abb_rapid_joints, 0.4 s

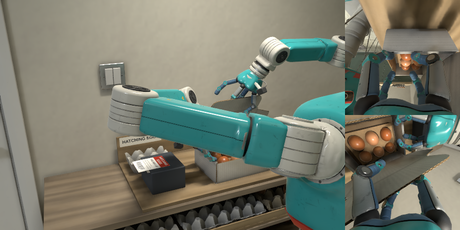R joints 105 34 -71 99 83 -67 67, 464 69 1097, 39 43 -81, 78 31 54, 105, tips 0 -53 123, 4 0 115, 0 65 123, -4 0 116. L joints 88 71 -85 111 -58 55 85, 422 165 968, -6 -53 -85, 78 50 -37, 51, tips 0 32 123, 33 0 123, 0 -33 123, -33 0 123. Torso joints 414. Camera -304 722 1387, 83 -46 -31, -49 -87 -3
T_ROB_R: MoveAbsJ [105.1,33.8,-70.8,99.4,83.0,-66.6,67.3], vmax, fine, tool0;
T_ROB_R: g_MoveTo 104.7;
T_ROB_R: Set_thumb [0.0,-53.4,123.4];
T_ROB_R: Set_index [3.7,0.0,115.2];
T_ROB_R: Set_middle [0.0,64.7,123.1];
T_ROB_R: Set_ring [-4.3,0.0,116.1];
T_ROB_L: MoveAbsJ [87.8,70.5,-84.9,111.3,-58.1,54.6,85.0], vmax, fine, tool0;
T_ROB_L: g_MoveTo 51.1;
T_ROB_L: Set_thumb [0.0,31.8,123.1];
T_ROB_L: Set_index [32.6,0.0,123.2];
T_ROB_L: Set_middle [0.0,-32.7,123.2];
T_ROB_L: Set_ring [-32.7,0.0,123.1];
Set_torso [414.2];

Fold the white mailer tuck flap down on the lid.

T_ROB_R: MoveAbsJ [104.1,33.0,-73.7,103.7,74.0,-66.3,81.0], vmax, fine, tool0;
T_ROB_R: g_MoveTo 104.4;
T_ROB_R: Set_thumb [0.0,-54.0,123.3];
T_ROB_R: Set_index [-8.6,0.0,105.7];
T_ROB_R: Set_middle [0.0,64.3,123.2];
T_ROB_R: Set_ring [8.0,0.0,107.3];
T_ROB_L: MoveAbsJ [87.4,70.3,-85.0,111.0,-58.1,54.5,84.7], vmax, fine, tool0;
T_ROB_L: g_MoveTo 56.9;
T_ROB_L: Set_thumb [0.0,37.9,124.1];
T_ROB_L: Set_index [35.1,0.0,123.9];
T_ROB_L: Set_middle [0.0,-32.8,123.1];
T_ROB_L: Set_ring [-32.8,0.0,123.1];
